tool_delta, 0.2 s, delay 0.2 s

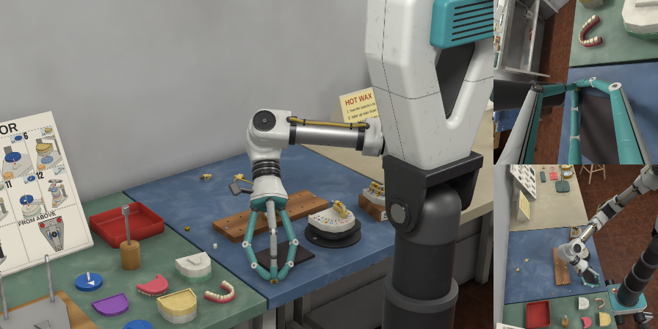R 45 855 1340, 5 67 -74, -5 74 67, 3, tips 0 -2 198, 10 2 198, -11 3 199. Base. Camera 869, 0 42 91, 100 1 0

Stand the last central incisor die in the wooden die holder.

R499493489498499501497t500504498i489500497m513495495 B500500500
